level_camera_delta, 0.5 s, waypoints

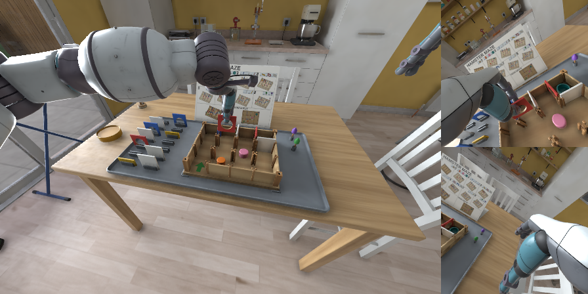R 449 109 345, 0 100 0, 21 0 98, 119, tips 21 -14 152, 30 130 154, 6 130 155. L 26 303 506, 1 100 6, -20 6 -98, 0, tips 21 -47 152, 29 -68 154, 5 -67 154. Base. Head 12 42. Camera 476, 0 67 74, 100 0 0

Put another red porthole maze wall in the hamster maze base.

R499500500 L501509500498503498500t501485495i500510496m501506497 B499500500
